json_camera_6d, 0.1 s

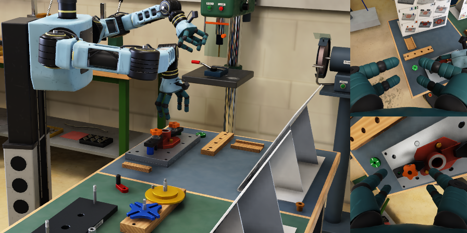R -5 -19 1887, 9 93 36, -74 30 -60, 76, tips 18 -47 132, 19 45 132, -19 45 132, -19 -45 132. L 95 -262 2000, 51 80 -30, -69 19 -70, 29, tips 19 23 109, 19 -23 109, -19 -23 109, -19 22 109. Base. Camera 655, 3 -96 -29
{"right": {"position": [-0.005, -0.019, 1.887], "rotation": [0.671, 0.211, -0.711, -0.736, 0.304, -0.605], "gripper": 0.076, "thumb": [0.018, -0.047, 0.132], "index": [0.019, 0.045, 0.132], "middle": [-0.019, 0.045, 0.132], "ring": [-0.019, -0.045, 0.132]}, "left": {"position": [0.095, -0.262, 2.000], "rotation": [0.504, -0.565, -0.653, -0.693, 0.186, -0.696], "gripper": 0.029, "thumb": [0.019, 0.023, 0.109], "index": [0.019, -0.023, 0.109], "middle": [-0.019, -0.023, 0.109], "ring": [-0.019, 0.022, 0.109]}, "base": [0.000, 0.000, 0.000]}

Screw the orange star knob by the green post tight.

{"right": {"position": [-0.013, -0.070, 1.864], "rotation": [0.662, 0.183, -0.727, -0.676, 0.565, -0.473], "gripper": 0.089, "thumb": [0.018, -0.053, 0.132], "index": [0.019, 0.053, 0.131], "middle": [-0.019, 0.053, 0.131], "ring": [-0.019, -0.053, 0.131]}, "left": {"position": [0.094, -0.262, 1.999], "rotation": [0.504, -0.564, -0.654, -0.693, 0.188, -0.696], "gripper": 0.029, "thumb": [0.019, 0.022, 0.109], "index": [0.019, -0.023, 0.109], "middle": [-0.019, -0.023, 0.109], "ring": [-0.019, 0.022, 0.109]}, "base": [0.000, 0.000, 0.000]}
